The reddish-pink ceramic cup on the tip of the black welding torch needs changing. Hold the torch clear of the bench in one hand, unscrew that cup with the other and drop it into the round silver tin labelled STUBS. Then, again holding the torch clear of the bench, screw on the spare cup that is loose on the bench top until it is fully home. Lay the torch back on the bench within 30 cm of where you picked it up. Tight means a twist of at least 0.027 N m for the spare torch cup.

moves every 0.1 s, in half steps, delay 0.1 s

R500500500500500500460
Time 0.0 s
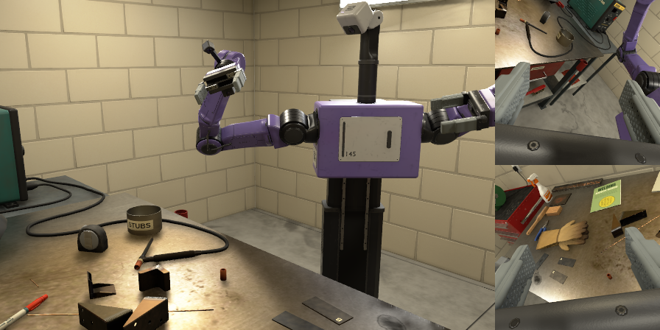C513 R480522531488531406407531522094e465568635 L612536520404519519509458590094e704516583

R495516497504504498460
R489542491509512496473e501494510
R480574483519522493500
R474600477525530490500
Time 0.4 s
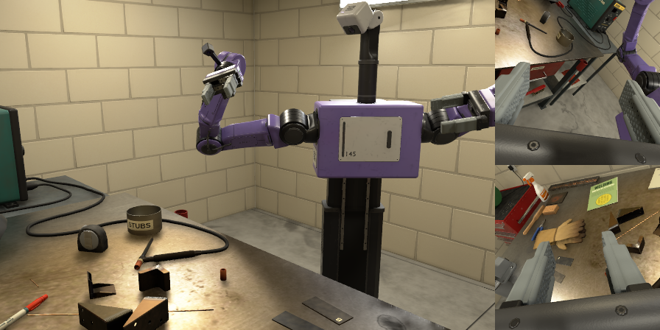C513 R479525531486534407408531525050e465568635 L612536520404518519509458590094e704516583

R470618472531534488500
R468628471533538488500
R466632472533538488500
R466632472533540488500
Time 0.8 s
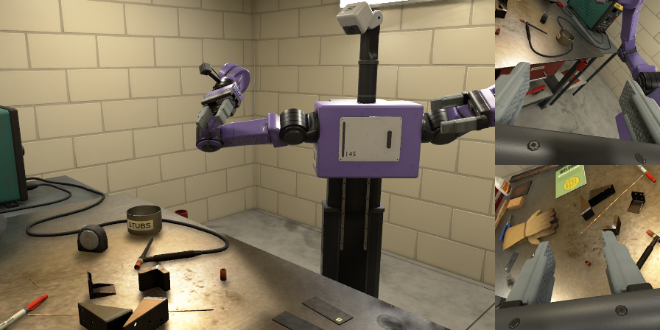C513 R474543526472549417417531546050e465566636 L612536520404518519509458590094e704516583

R467632473533540488500
R466632475535540489500
R468632476535540489500
R468632476533540488500
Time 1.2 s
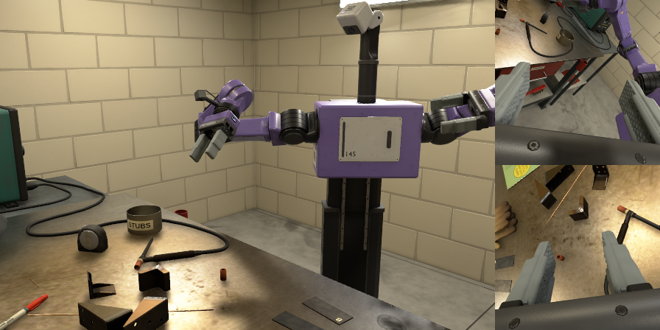C513 R469563522460564435430525567050e464561632 L612536520404519519509458590094e704516583

R470632477533540488500
R470630477533540488500
R471630478533538488500
R473628476533538488500
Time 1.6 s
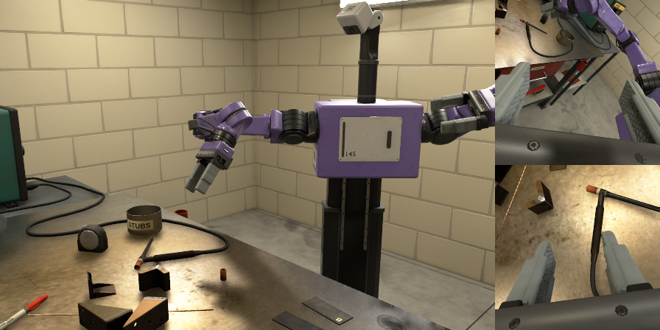C513 R464584518453577457448515584050e464554622 L612536520404519519509458590094e704516583

R476618478531536488500
R479604480528532489500
R485576486520524494500
R491546492512514496500
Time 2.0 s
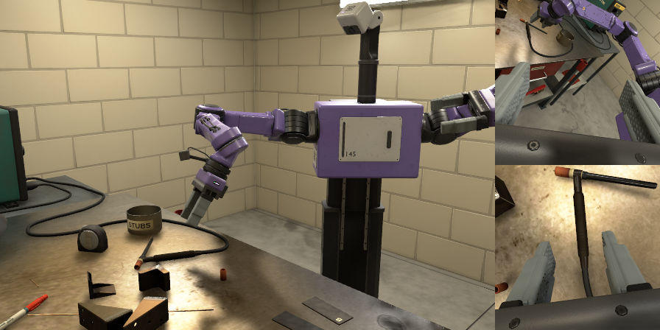C513 R460602515452585480465503594050e467548609 L612536520404519519509458590094e704516583

hold
hold
hold
hold
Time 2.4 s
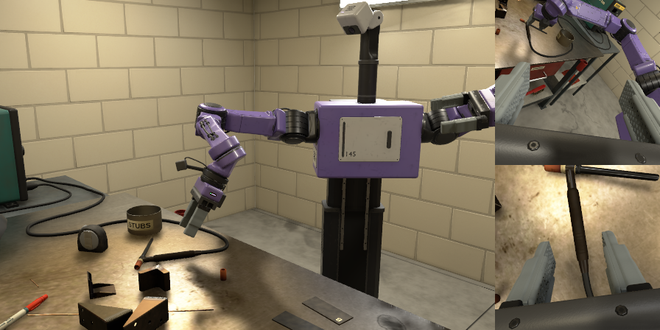C513 R460606514452587485470500595050e469547604 L612536520404518519509458590094e704516583

R500502500
R496516500
R491534499
R483556497
R481568493
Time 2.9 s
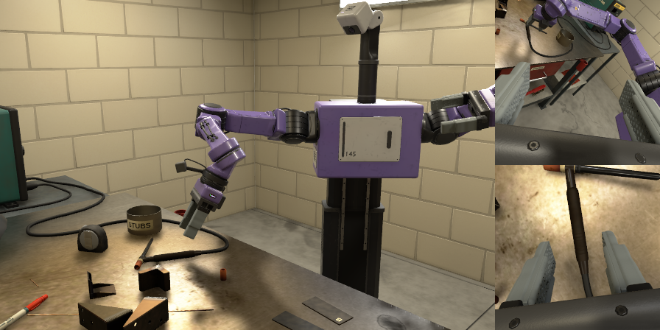C513 R459608514452587485469500595050e469547604 L612536520404518519509458590094e704516583

R483566494
R486556496
R489544498
R492534497
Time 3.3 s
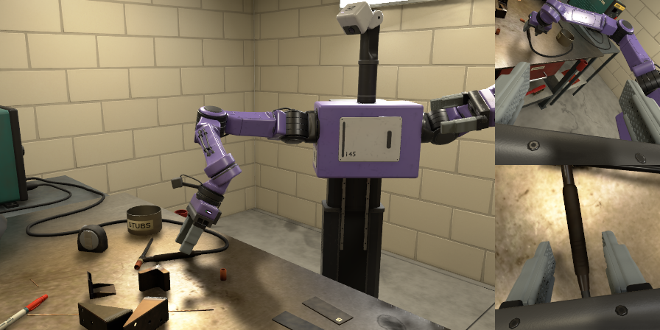C513 R456618513452587485469500595050e470549602 L612536520404519519509458590094e704516583

R494522499
R496512500500502500500
R498504499
hold
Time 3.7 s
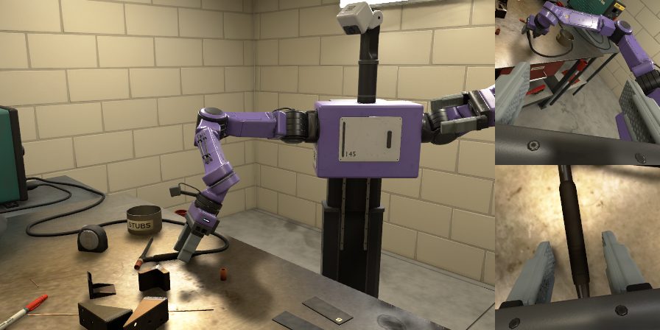C513 R455622513452587485469500595050e470550601 L612536520404518519509458590094e704516583

R500502500500500500500
hold
hold
R500502500500500500460
R500502500500500500460
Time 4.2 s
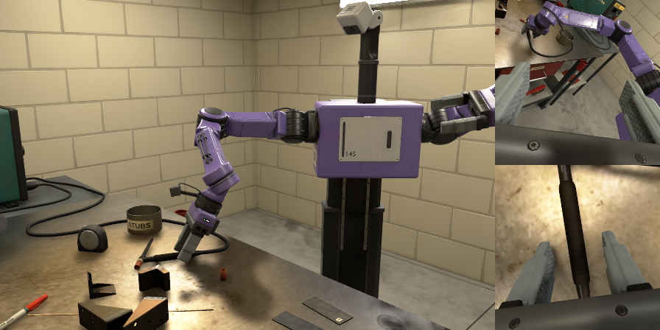C513 R455622513452587485470500595050e470550600 L612536520404518519509458590094e704516583

R500502500500500500460
R498502499500500500480
R498502499
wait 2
R498492499 L494502501502500501460
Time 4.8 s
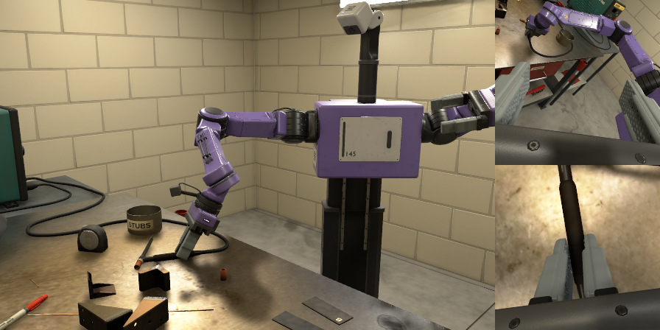C513 R455622513452587485470500595016e470550600 L612536520404518519509458590094e704516583

R498482499 L489506503503498502460
R498462499 L485510502505498503460
R502442501 L482510503507496504483
R503416502498498499500 L478514505509496505500
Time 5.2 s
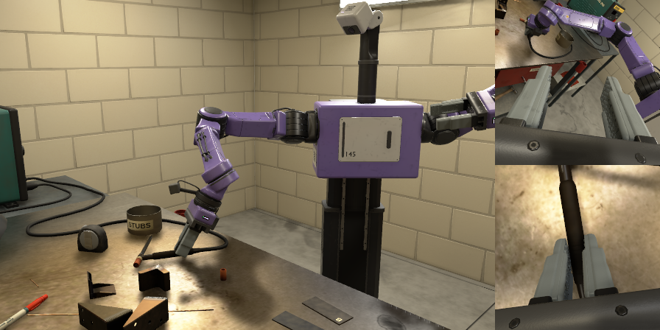C513 R455619512452587485470500595016e470550601 L610537520403517518509456589045e704516583

R510396504496494495500 L470518507510494506500
R523394505491484488500 L459526510514492508500
R539406510487476480500 L447530510517490511500
R548430513481468474500 L436536512520488513500
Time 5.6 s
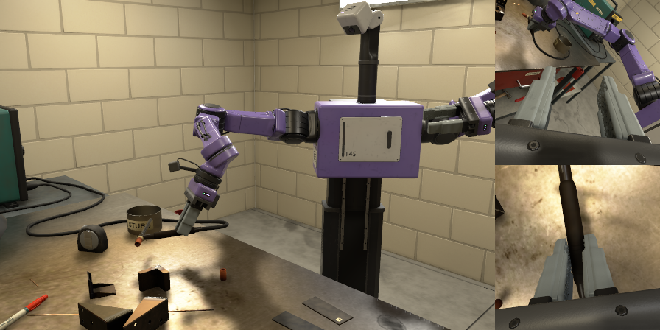C513 R457604513456588481466504594016e469547605 L605540521402513516508451587045e704517581

R555452518478466470500 L429542512523488516500
R556472516477464469500 L425546515524486517500
R558482517477464469500 L423548514524486517500
R558488517477462469500 L422550513527484517500
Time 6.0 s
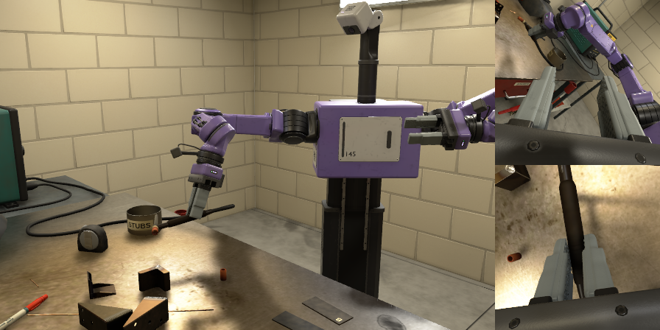C513 R465597515475590465451520585016e465551616 L594546523401503511507442581045e703520577

R559488518477462469500 L422548513527486517500
R559490518477462469500 L421548514527486517500
R559490518478464467500 L422548513527486517500
R558490520478464467500 L423550514527484517500
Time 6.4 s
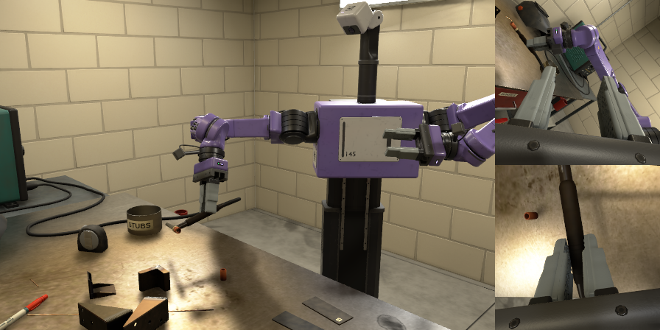C513 R474596518499587451440538570016e464558626 L582553524400492503508432573045e700526571

R560490521478464467500 L423550514527484517500
R559490522477462469500 L423550514527484517500
R559488522477462469500 L422550513526486516500e452576452
R559488522477462469500 L423550511526486516500e450580455
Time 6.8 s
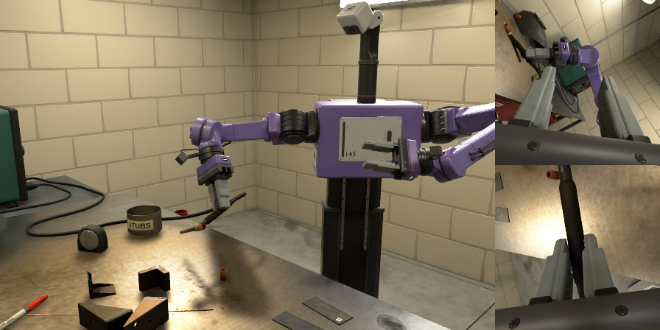C513 R483594521523579444436556553016e465564634 L570561526402484494509423563045e695536563

R559488522478464467500 L423550511524484517500e445580459
R558488524478464467500 L423550511526484519500
R560486525476464466500 L422550513526484519500
R559486527476462466500 L423550511527484517500
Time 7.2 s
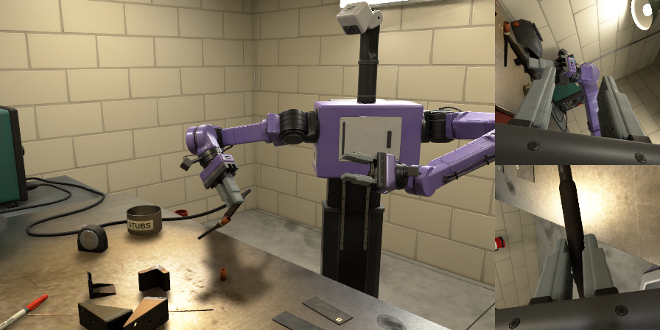C513 R492593525547567442438572533016e466569639 L558569528404476484512416553045e687548556

R559486527477462469500 L423550511527484517500
R556486527477462469500 L424550512527484517500
R556486527478464467500 L424550512526484519500
R555486529478464467500 L425550510526486519500
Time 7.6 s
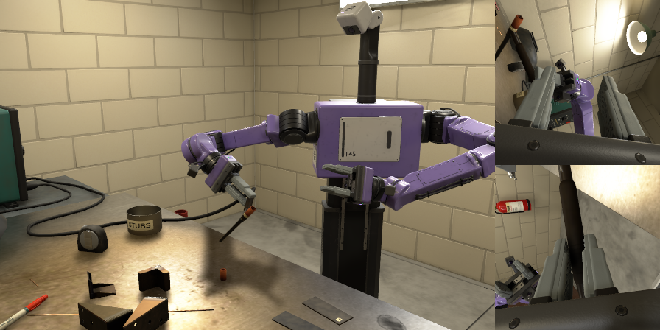C513 R501591529568550447447584512016e467574641 L545576529408471473516410541045e676562552

R557484530478464467500 L427548511524486517500e416578507
R555484532478462467500 L433544510524486515500
R554484531478462467500 L443540509520488513500
R552486530477462469500e497502482 L453532508517490511500
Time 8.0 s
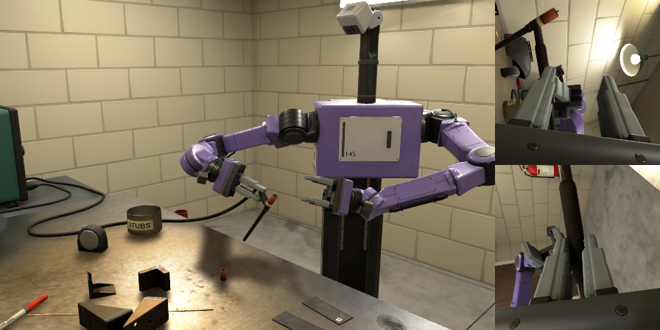C513 R509589534585532457462592493016e468577641 L534583531414467462522407531045e663575552

R549486528478466470500e495496481 L464526506514492508500
R536488522483476478500 L476516504
hold
hold
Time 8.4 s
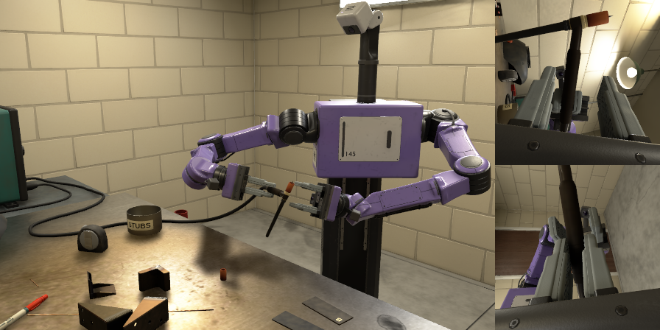C513 R516587538594515470478595478016e467577638 L528588531417466456525406525045e655582555

hold
hold
hold
L488494493
L473488486499500502500
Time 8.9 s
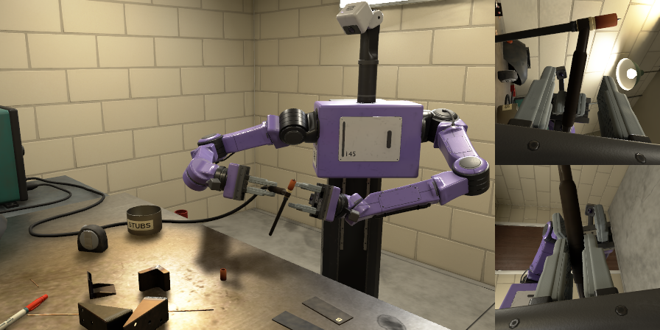C513 R517586538595513472480595476016e467577638 L528588532417466456525406525045e654582555

L458480476
L450478471501498503500
L451478472501498503500
L460482478
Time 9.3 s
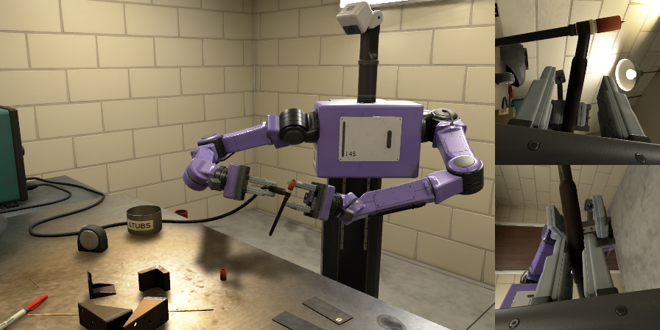C513 R517587538595513471480595476016e467577638 L523585529417465456526407526045e649581555

L469484481
L476488485
L485492491
hold
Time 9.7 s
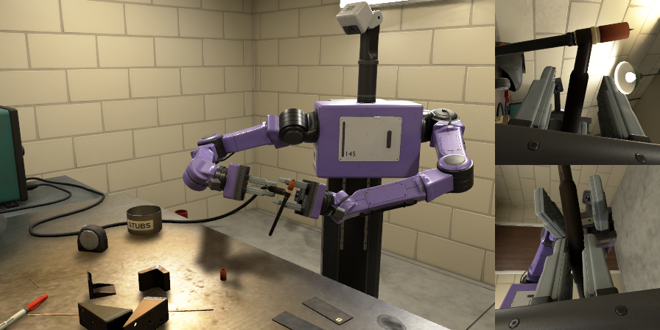C513 R517587538595513471480595476016e467577638 L517583525418464455526407525045e643581556

hold
hold
hold
L500500500499500502460
L500500500499500502460
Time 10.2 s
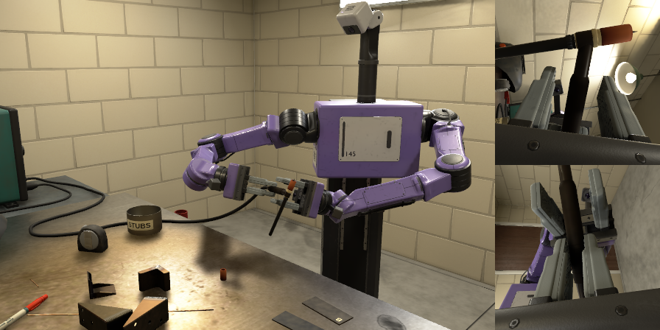C513 R517587538595513471480595476016e467577638 L516582525418465455526407525045e642580556

L500500500500500500465
L502500501500500500500
hold
hold
hold
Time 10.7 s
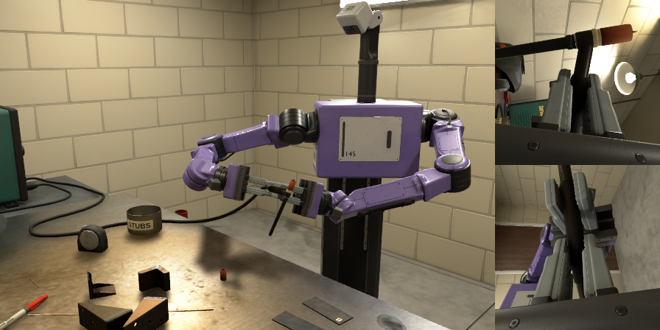C513 R517587538595513472480595476016e467577638 L516582525418464455527407526016e642581556

R500500500498500499520
hold
hold
R502500501
hold
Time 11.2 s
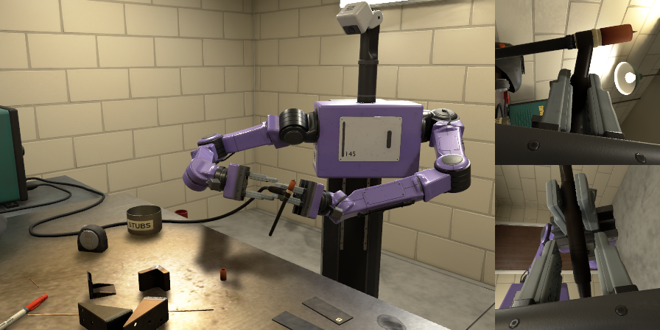C513 R517587538595513471480595476036e467577638 L516583525418464455527407526016e642581556

hold
R499500502
R488498504
R471496508
R451492514 L500498500
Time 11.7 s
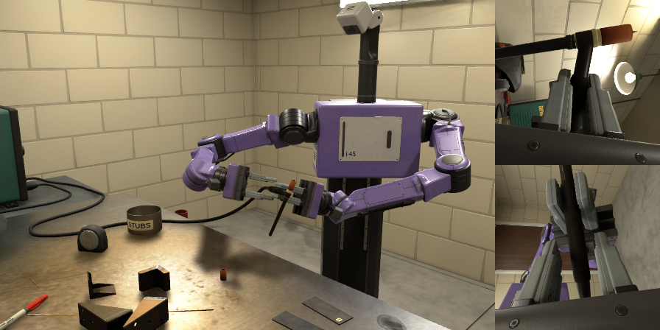C513 R516587539595513471480595476036e468577638 L516583525418464455527407526016e642581556

R433486517509502501500
R428470510546510502500
R432454496587522504500
R453440478619536505500 L500502493497496493500
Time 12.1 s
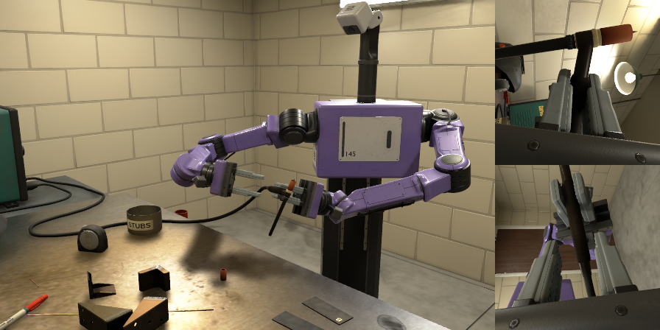C513 R506584541594516471479597487036e468577640 L516582525418464455527407526016e642581556

R476432462634550508500 L500504486491492488500
R494428452638562508500 L499506478488488481500
R504430448636574509500 L500508477487484480500e494476494
R512434446631586508500 L499508476486484477500e494476494
